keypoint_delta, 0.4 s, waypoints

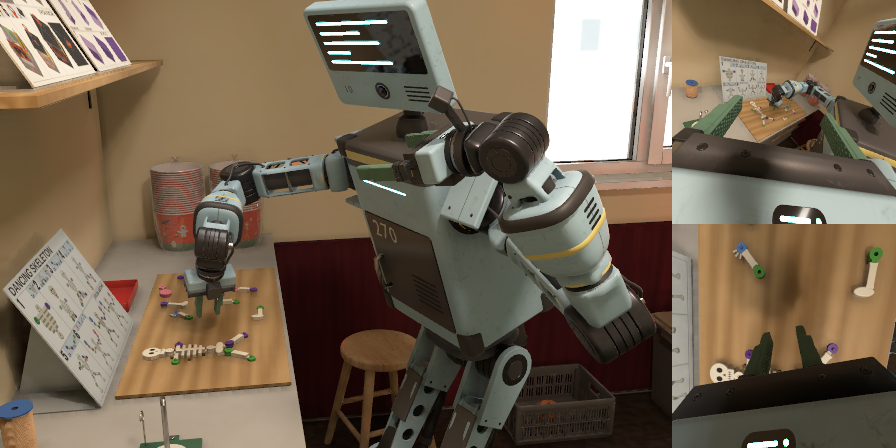R -317 629 1509, -17 91 37, 91 1 41, 33. L 79 174 1000, -70 16 70, 65 -27 71, 110. Base. Camera 1528, 0 27 96, 100 2 0

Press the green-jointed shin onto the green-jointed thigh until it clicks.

R588516626527512493536512463 L500500500500500501500499501
